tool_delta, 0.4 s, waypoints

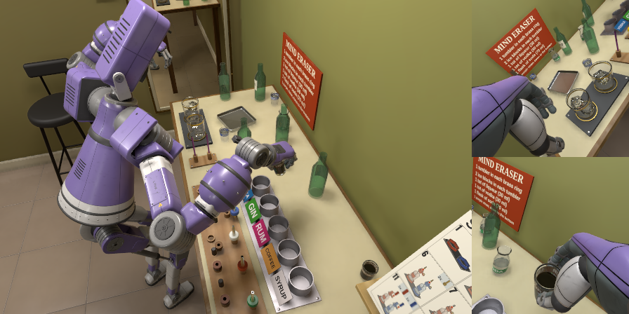R 108 734 739, 5 96 29, 84 -20 51, 33, tips 16 21 124, 22 71 126, 4 69 125, -13 63 122. L -379 685 1357, 0 100 0, -99 0 13, 40, tips 15 -19 125, 24 -74 125, 6 -75 125, -10 -40 66. Base. Camera 956, -3 69 73, 100 4 0

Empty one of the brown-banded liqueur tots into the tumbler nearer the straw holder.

R610500504506498463485t504531491i499479494m500491496r500501500 L500501501500500500501t499500500i500500500m500500500r500500500 B500500500
